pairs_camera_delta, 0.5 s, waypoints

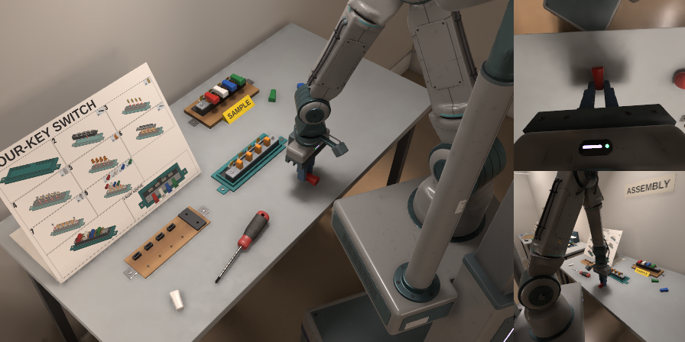R 116 5 1399, -1 66 75, -62 59 -53, 16. Base. Camera 1076, 1 -67 -75

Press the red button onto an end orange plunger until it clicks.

position x=-116 y=-42 z=-26 rotation rx=+0.0 ry=+1.6 rz=+1.4 grip=-16 | base forward=+0 left=+0 turn_left=+0.0
